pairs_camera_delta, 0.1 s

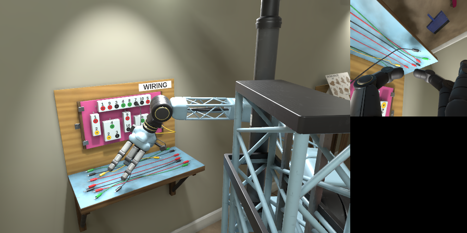R -191 187 1004, -49 79 37, -25 27 -93, 21, tips 0 -23 158, 30 124 157, 0 21 160, -30 125 157. Base. Camera 1342, -1 -96 -29

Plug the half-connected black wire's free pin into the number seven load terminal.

position x=-15 y=+16 z=-3 rotation rx=-0.2 ry=-9.8 rz=-2.3 grip=-1 thumb thumb_x=+0 thumb_y=+0 thumb_z=+0 index index_x=+0 index_y=+0 index_z=+0 middle middle_x=+0 middle_y=+0 middle_z=+0 ring ring_x=+0 ring_y=+0 ring_z=+0 | base forward=+0 left=+0 turn_left=+0.0
